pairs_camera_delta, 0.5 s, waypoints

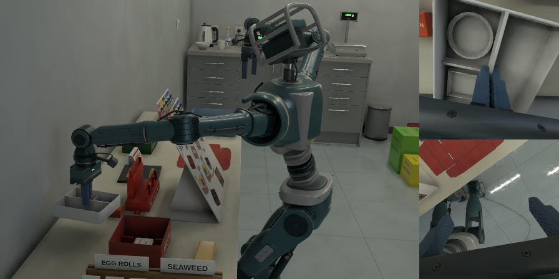R 173 -287 2159, -4 95 31, 41 -26 87, 110. L -380 190 1535, -4 95 30, -27 28 -92, 3. Base. Camera 774, 4 -95 -31

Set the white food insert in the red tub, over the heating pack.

R: position x=+0 y=+0 z=+0 | L: position x=+43 y=-16 z=-45 rotation rx=-1.1 ry=+35.5 rz=+11.3 grip=-3 | base forward=+0 left=+0 turn_left=+0.0
